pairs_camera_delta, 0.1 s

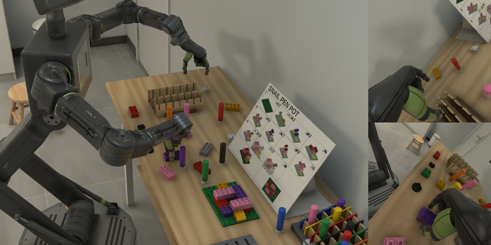R -55 117 1885, 0 84 54, -28 -52 81, 27, tips 14 18 125, 15 76 125, 6 44 74, -10 40 66, -21 39 59. L 50 -212 2103, -2 84 54, -100 -5 3, 50, tips 15 -3 125, 15 -92 125, 7 -44 74, -10 -41 66, -21 -39 60. Base. Camera 1143, 2 -84 -54

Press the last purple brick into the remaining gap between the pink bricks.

R: position x=+0 y=+0 z=+0 rotation rx=-0.5 ry=-0.3 rz=-0.4 grip=-8 thumb thumb_x=+0 thumb_y=+6 thumb_z=+0 index index_x=+0 index_y=-5 index_z=+0 middle middle_x=+0 middle_y=+0 middle_z=-1 ring ring_x=+0 ring_y=+0 ring_z=+0 little little_x=+1 little_y=+0 little_z=-1 | L: position x=+0 y=+0 z=+0 rotation rx=+0.0 ry=-0.1 rz=+0.1 thumb thumb_x=+0 thumb_y=+0 thumb_z=+0 index index_x=+0 index_y=-1 index_z=+0 middle middle_x=+0 middle_y=+0 middle_z=+0 little little_x=-1 little_y=+0 little_z=+0 | base forward=+0 left=+0 turn_left=+0.0
